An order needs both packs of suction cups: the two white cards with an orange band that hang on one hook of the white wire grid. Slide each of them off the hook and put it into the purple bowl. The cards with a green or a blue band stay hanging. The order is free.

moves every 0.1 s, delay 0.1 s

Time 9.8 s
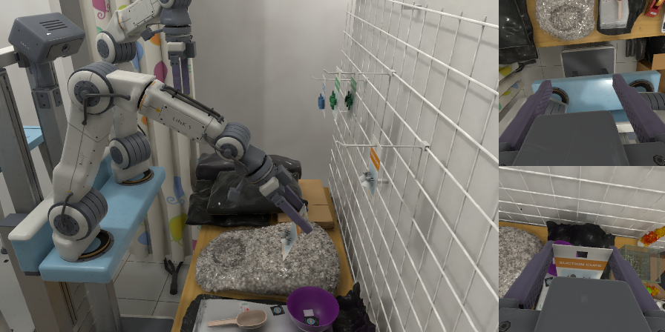C527 R535627430563577498498499400069e427550440 L458573497500600500494500400080e406545535

R510568517500499514500
R511567518500499513500
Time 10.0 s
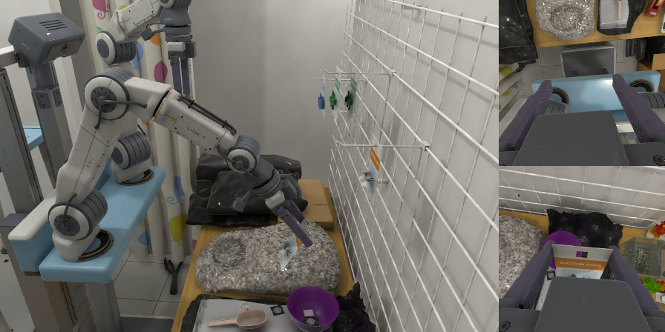C527 R536638432557582499498499400069e434553440 L458573497500600500494500400080e406545535

R513566519500499513500
R514566519501499513500
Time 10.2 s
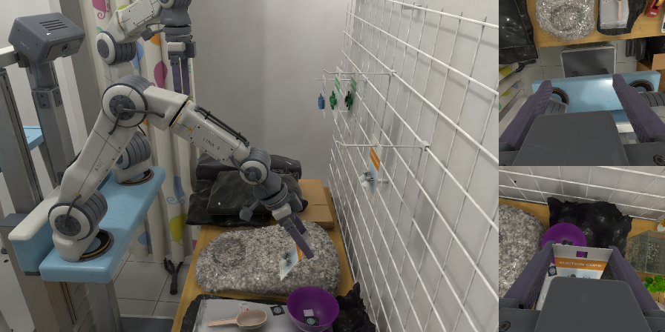C527 R538649435550587499499499400069e442558441 L458573497500600500494500400080e406545535

R515565519501499512500
R515563518501499512500
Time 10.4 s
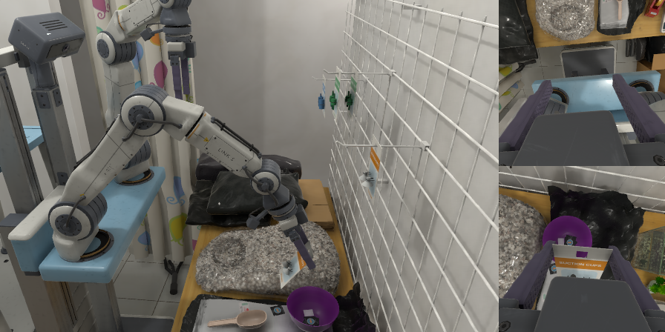C527 R540660438544590499500499400069e450564442 L458573497500600500494500400080e406545535

R514558517500499511500
R512546514500499509500
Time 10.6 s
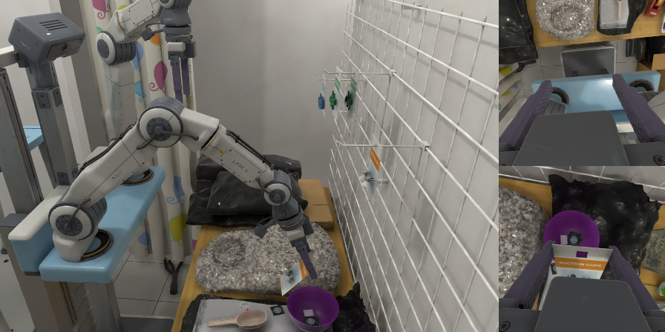C527 R542671441537593500500500400069e458571443 L458573497500600500494500400080e406545535

R508533510500499506500
R505518506
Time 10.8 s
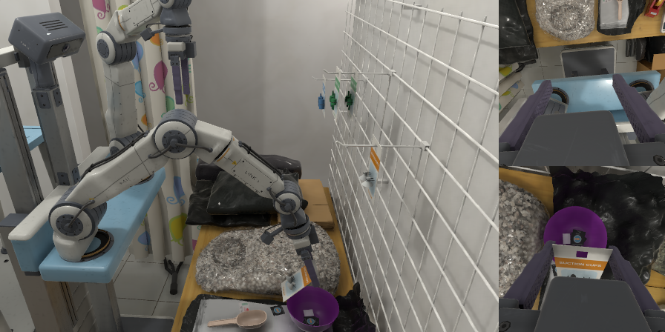C527 R545679444531595500501500400069e464578444 L458573497500600500494500400080e406545535

R502509503
hold
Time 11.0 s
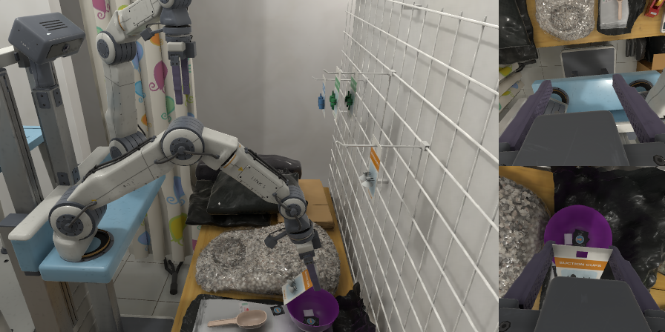C527 R546683445529596500501500400069e466581444 L458573497500600500494500400080e406545535

hold
hold
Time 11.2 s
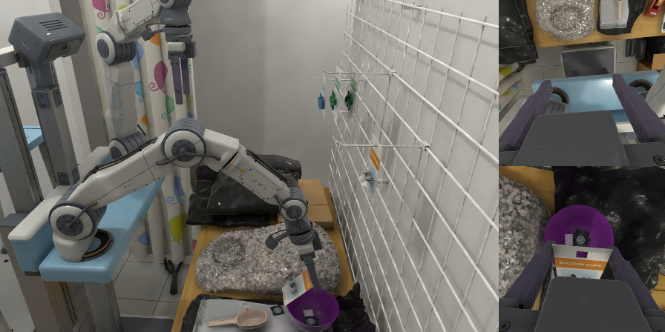C527 R546684445529596500501500400069e467582444 L458573497500600500494500400080e406545535

R506503500
R514508501
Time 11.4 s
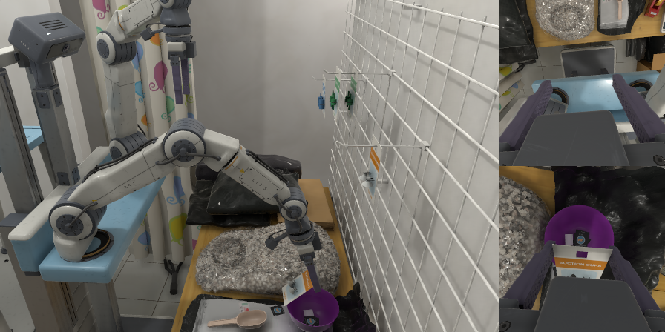C527 R546684445529596500501500400069e467582444 L458573497500600500494500400080e406545535

R528517501
R539525502
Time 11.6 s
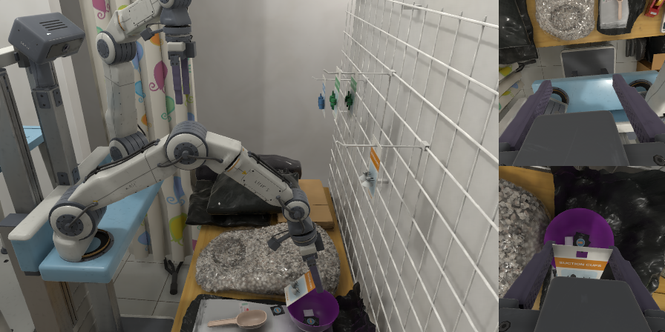C527 R548686445529596500501500400069e468583445 L458573497500600500494500400080e406545535

R543534502
R541540502
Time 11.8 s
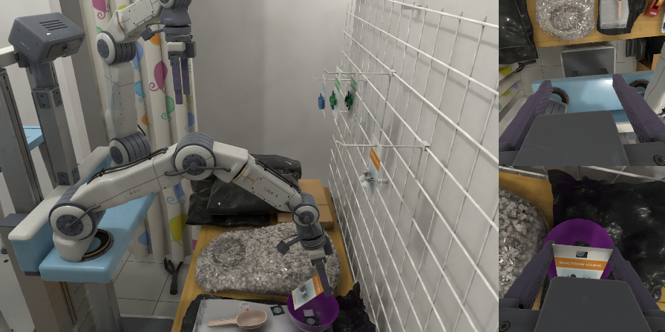C527 R555690446528596500501500400069e472590445 L458573497500600500494500400080e406545535

R530542502
R520540501
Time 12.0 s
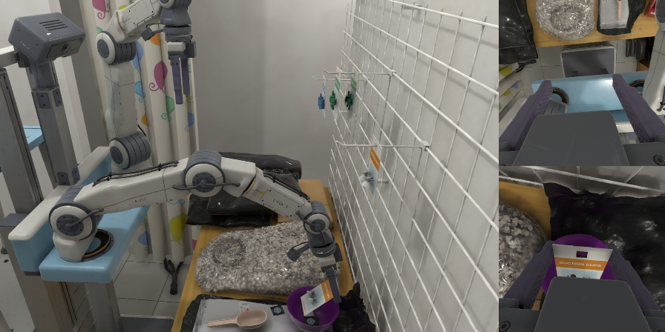C527 R562697446528596500501500400069e476601445 L458573497500600500494500400080e406545535

R511533500
R506526500
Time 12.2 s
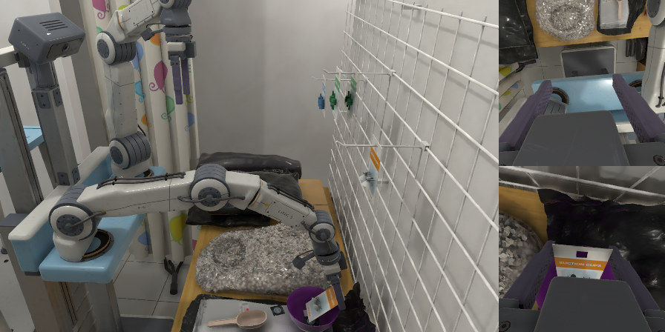C527 R564703446528596500501500400069e479611445 L458573497500600500494500400080e406545535

R503516500
R501508500500500500511
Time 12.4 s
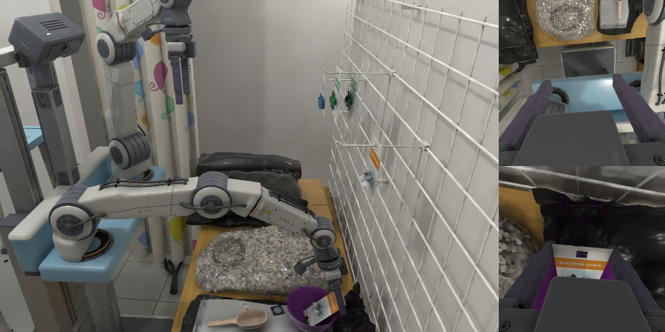C527 R565707446529596500501500400069e480616445 L458573497500600500494500400080e406545535

hold
hold
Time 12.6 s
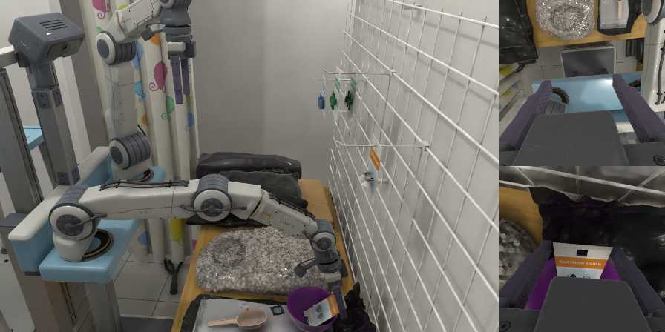C527 R565708446529596500501500400080e480618445 L458573497500600500494500400080e406545535

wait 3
R498492500
R495483500
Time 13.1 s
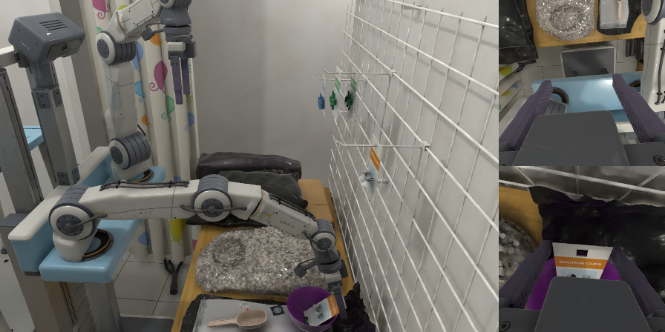C527 R565709446529596500501500400080e480618445 L458573497500600500494500400080e406545535

R490466499
R485454497500500499500
